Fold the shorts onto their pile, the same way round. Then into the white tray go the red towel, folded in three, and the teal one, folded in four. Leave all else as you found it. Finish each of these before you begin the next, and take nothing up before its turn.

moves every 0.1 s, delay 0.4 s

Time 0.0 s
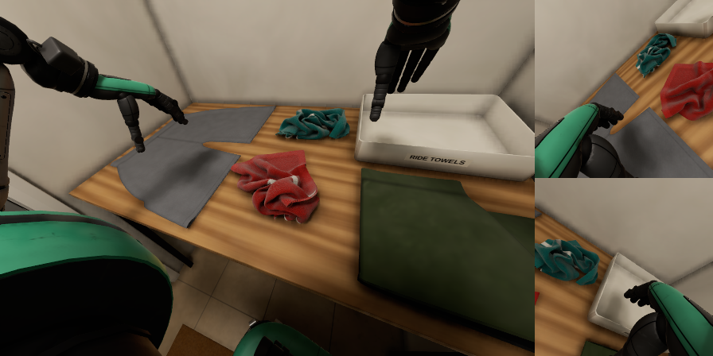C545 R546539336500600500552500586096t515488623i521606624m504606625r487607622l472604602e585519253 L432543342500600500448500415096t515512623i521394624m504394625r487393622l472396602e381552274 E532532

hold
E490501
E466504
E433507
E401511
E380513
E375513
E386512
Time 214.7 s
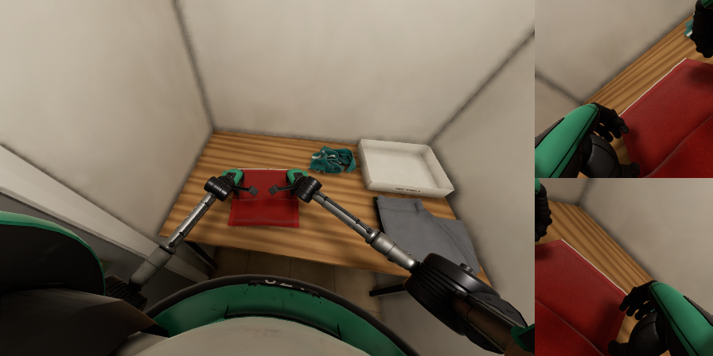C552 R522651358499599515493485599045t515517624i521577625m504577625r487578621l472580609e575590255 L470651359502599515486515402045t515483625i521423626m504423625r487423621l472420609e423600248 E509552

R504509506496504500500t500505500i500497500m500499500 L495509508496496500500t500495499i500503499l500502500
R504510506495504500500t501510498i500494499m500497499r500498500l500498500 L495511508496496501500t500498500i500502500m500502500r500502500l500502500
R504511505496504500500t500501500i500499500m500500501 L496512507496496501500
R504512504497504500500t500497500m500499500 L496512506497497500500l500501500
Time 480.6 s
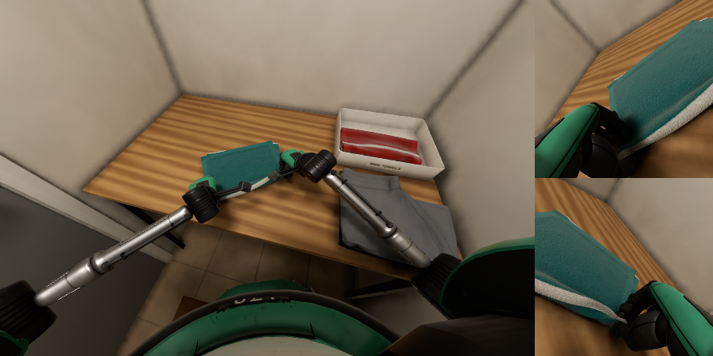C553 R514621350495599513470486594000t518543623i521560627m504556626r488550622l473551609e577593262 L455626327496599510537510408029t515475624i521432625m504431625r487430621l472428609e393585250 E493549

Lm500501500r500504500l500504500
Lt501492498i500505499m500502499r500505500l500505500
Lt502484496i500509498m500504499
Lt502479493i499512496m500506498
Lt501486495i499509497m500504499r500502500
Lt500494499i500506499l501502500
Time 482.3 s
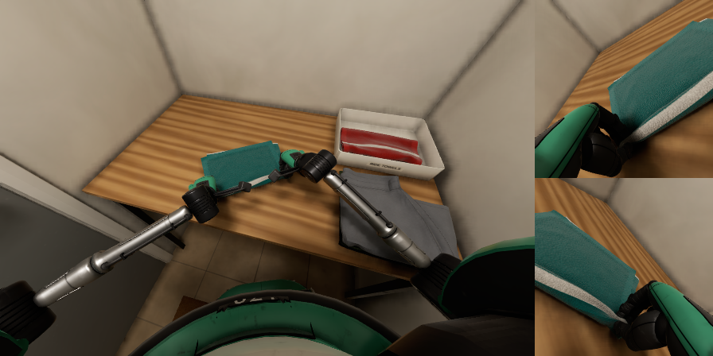C553 R514621350495599513470486594000t518543623i521560627m504556626r488550622l473551609e577593262 L455626327497599510537511408001t517456621i521439625m504439624r487443621l472441609e393584250 E493549

Lt502471483i497524490r500502500l500502500
Lm501510496
Lt502470483i496524490r500502500l500502500
hold
Li496525489
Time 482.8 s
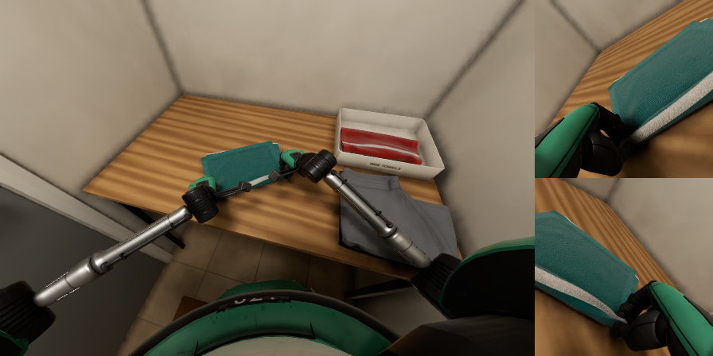C553 R514621350495599513470486594000t518543623i521560627m504556626r488550622l473551609e577593262 L455626327497599510537511408000t519455621i524440626m504443624r487445621l472443609e393584250 E493549

Lt502470482m501510496r500501500l500501500
L499505501
hold
Lt502469482i495526489
hold
Lm501510495r500501500l500501500
Lt502468481i496527488m501511495
R499501502 L498503501
R498498503 L497499502
R498494505500499499500 L496493503500500501500r500501500
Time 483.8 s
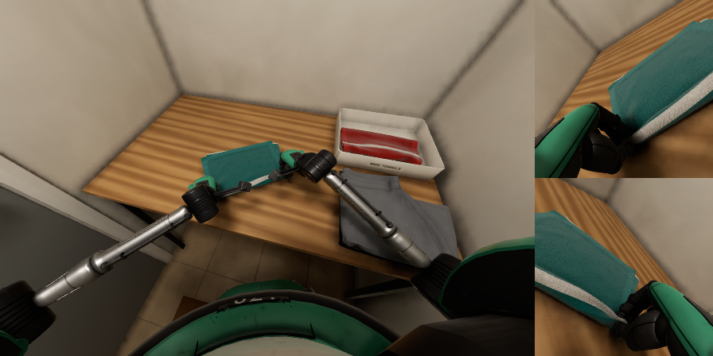C553 R514621350495599513470486594000t518543623i521560627m504556626r488550622l473551609e577593262 L455625327497599510537510408000t519455622i524440626m504444625r487448621l472446609e393584250 E493549

R497490507 L496486505501500501500l500501500
R496486508500499500500 L496480507502500501500
R495483510500498500500 L496477508502500501500
R494481511500498500500 L495475508502500501500
R494481513501498500500 L495475510502500501500
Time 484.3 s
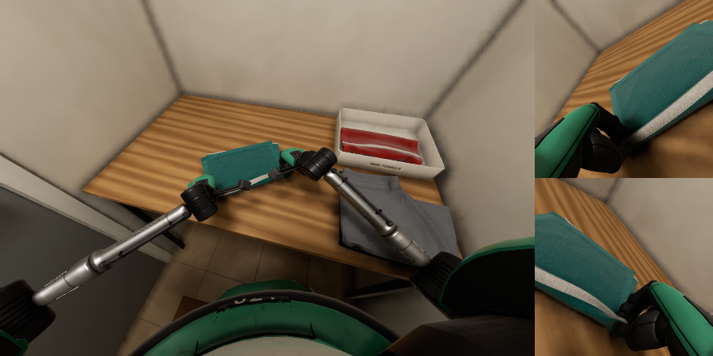C553 R514619350496599513469486594000t518543623i521560627m504556626r488550622l473551609e577593263 L455623327496599510537511408000t517455622i521440626m504444625r487449621l472447609e392584250 E493549

R493480514501499501500 L494477511502500501500
R493480514502499501500 L493477513502500501500e508497519
R492479515502499501500 L492478514503500501500e507496519
R492479517503499501500 L492478515503500501500
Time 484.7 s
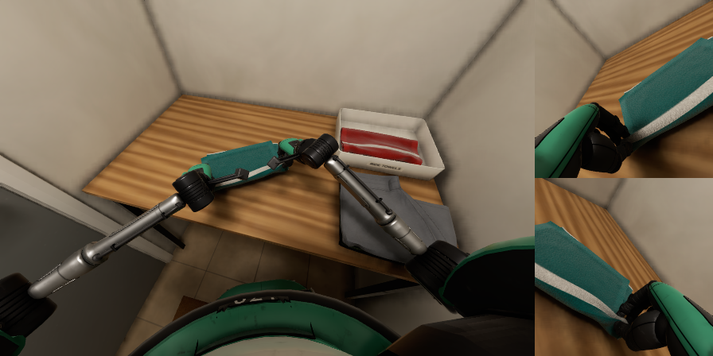C553 R512612354496599514467485593000t518543623i521560627m504556626r488550622l473551609e576591268 L453613331495599513537514408000t517455622i521440627m504444625r487450621l472448609e392583253 E493549

R491478518503498502500 L491479516503500501500
R490478518503498502500 L491480517503500501500
R491479518503499501500 L490480517503500502500
R490479519504499501500 L490480517503500502500
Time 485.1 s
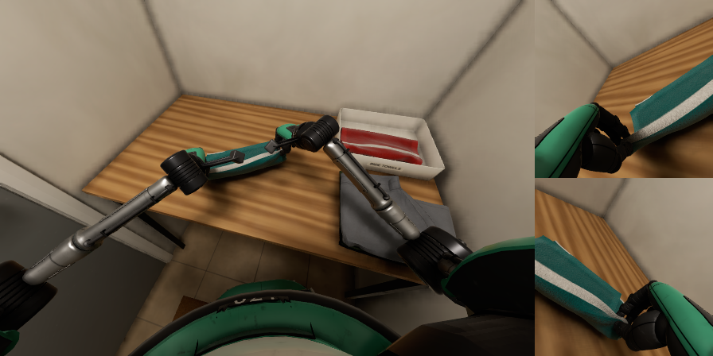C553 R510602359494598517465482592000t518544623i521560627m504556626r488550622l473551609e573589275 L451602336493598517536519409000t517455622i521440627m504444625r487450621l472448609e391580257 E493549

R490479519504499502500 L490480518503500501500
R490480519504499502500 L490481519503500501500
R490481520503499502500 L490482518503500501500
R490482520503500502500 L490482518504500501500e507492518
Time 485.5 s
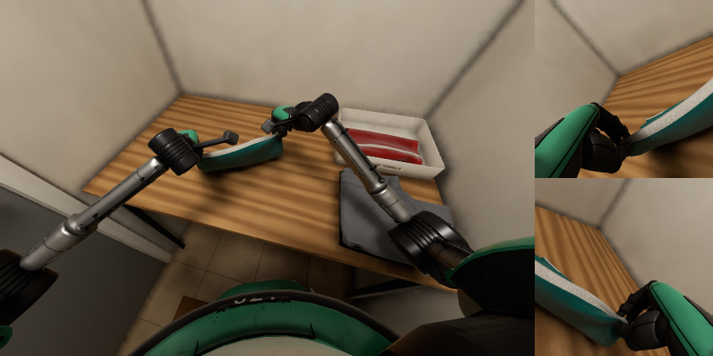C553 R506592367492597521463477590000t518544623i521560627m504556626r488550622l473551609e569586282 L448592342491597522536524410000t517454622i521440627m504444625r487450621l472448609e391577261 E493549

R490482520503500502500 L490483518504500501500
R490483520503499501500 L490483519503500501500
R490482521504499501500 L490483519503500501500
R490483522504500502500 L490483520503500501500
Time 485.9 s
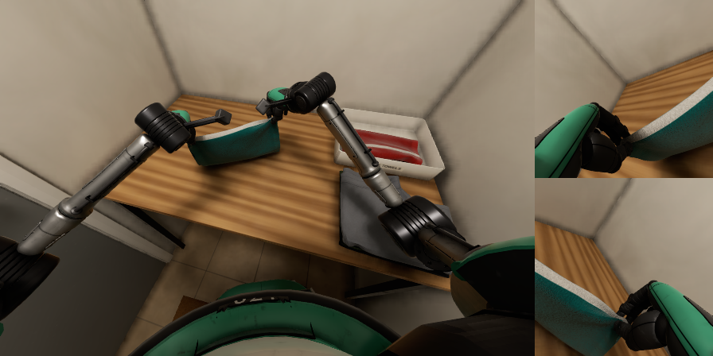C553 R502582375489596526462471588000t518544623i521561627m504556626r488550622l473551609e565583289 L444582350489596526536529411000t517454622i521439627m504444625r487450621l472448609e392575265 E493549

R489483522503500502500 L489484520503500501500
R488484522503499502500r500499500 L489484520503501502500
R488485523503499502500 L489485521503501501500
R489485523503500501500 L489485521504500501500
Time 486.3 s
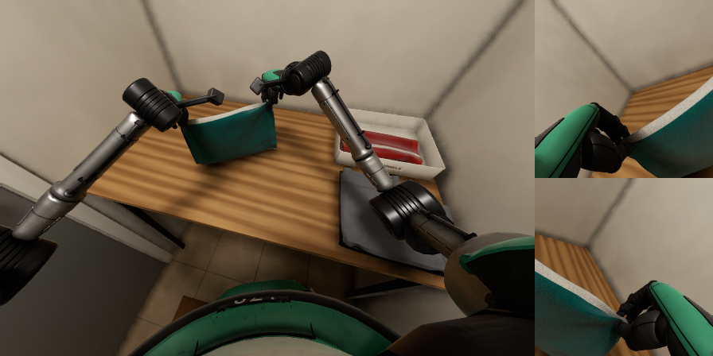C553 R499573383487594531462466586000t518544623i521561627m504556626r488550622l473551609e560578295 L441574358487594531535534413000t517454622i521439627m504444625r487450621l472448609e392571269 E493549

R489485522503500501500 L490486520504500501500
R490488520503500502500 L491489518503500501500
R491491517503500502500i498471487 L492491515502500501500
R493494513 L493494512
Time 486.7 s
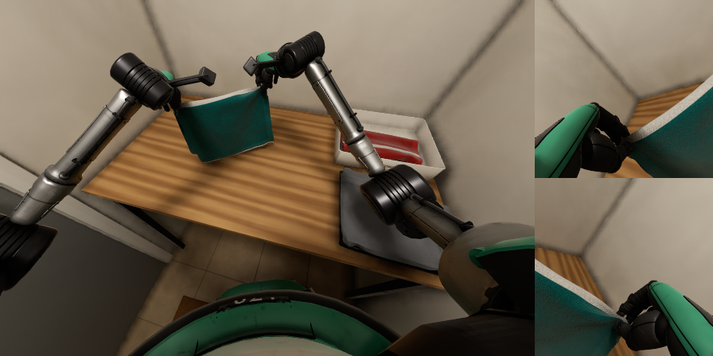C553 R494566392484592535462462584000t518544623i521561627m504557626r488549622l473551609e554572301 L436566366486592535534538414000t517454622i521439627m504444625r487450621l472448609e393568273 E493549

R495496509 L495497508501500500500
L497501504501500500500
L499502502
hold
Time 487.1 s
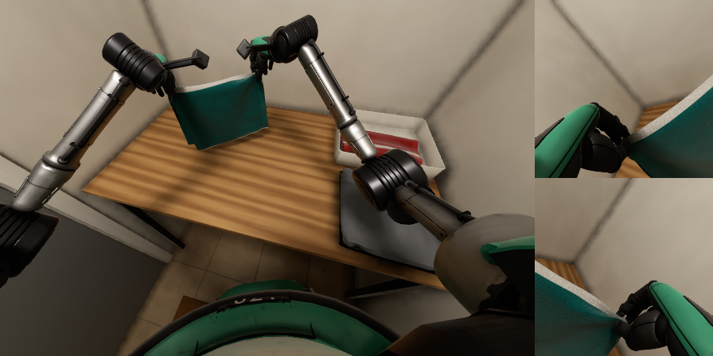C553 R491560400483591539463458583000t518544623i521561627m504557626r488549622l473551609e549567305 L433560374484591539533542416000t517454622i521439627m504444625r487450621l472448609e394565276 E493549

L499502501
hold
hold
R498502503
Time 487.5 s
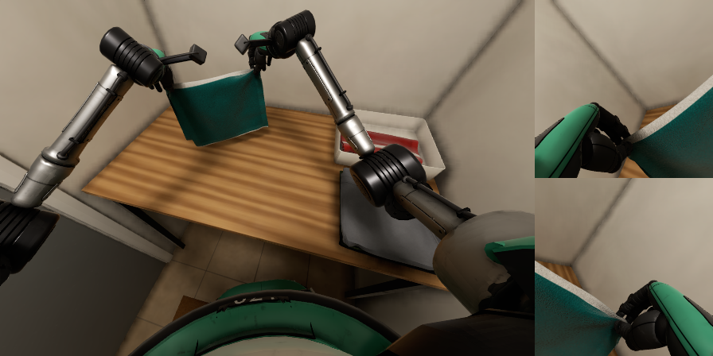C553 R490558402482590539463457582000t518544623i521561627m504557626r488549622l473551609e548565306 L432559376484590540533544416000t517454622i521439627m504444625r487450621l472448609e394565277 E493549

hold
hold
hold
hold
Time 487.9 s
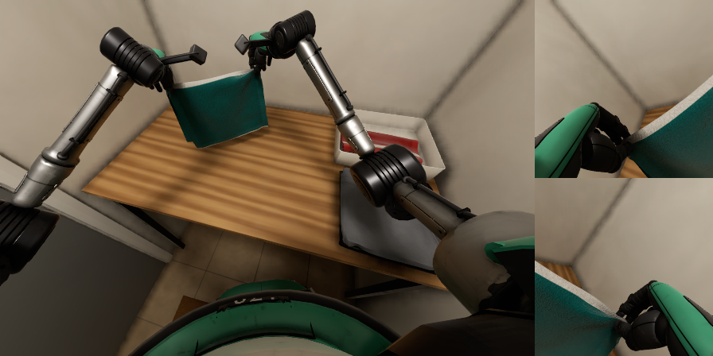C553 R490558402482590539463457582000t518544623i521561627m504557626r488549622l473551609e548565305 L432559376484590541533544416000t517454622i521439627m504444625r487450621l472448609e394565277 E493549

hold
hold
R498502503
hold
